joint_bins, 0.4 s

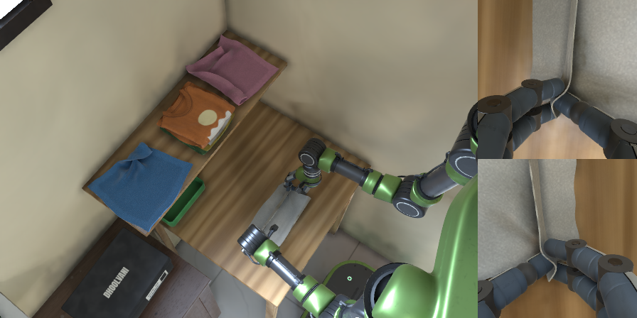R joints -3 3 85 12 -100 -5, 514 -140 829, 45 26 -85, 88 0 47, 0, tips 0 -11 141, 12 -3 144, -12 -3 144. L joints -10 2 85 13 -97 2, 507 99 826, 46 -26 -85, -88 0 -47, 0, tips 0 5 143, 12 -3 146, -12 -3 146. Torso joints 738. Base. Camera 204 497 2493, 29 -34 -90, -81 -58 -4

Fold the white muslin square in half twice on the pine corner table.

128 132 121 128 131 128 0 128 128 128 128 128 128 128 128 128 129 132 121 128 130 127 0 128 128 128 128 128 128 128 128 128 128 128 128 128
